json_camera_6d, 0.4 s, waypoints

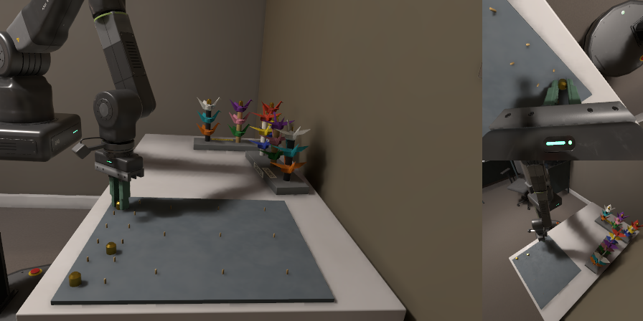R -284 99 799, -8 95 31, -85 -22 48, 17. Base. Camera 381, 7 -95 -31
{"arm": {"position": [-0.284, 0.099, 0.799], "rotation": [-0.525, 0.224, -0.821, -0.848, -0.223, 0.481], "gripper": 0.017}, "base": [0.000, 0.000, 0.000]}

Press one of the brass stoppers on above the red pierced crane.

{"arm": {"position": [-0.283, 0.090, 0.797], "rotation": [-0.526, 0.223, -0.821, -0.848, -0.221, 0.482], "gripper": 0.000}, "base": [0.000, 0.000, 0.000]}
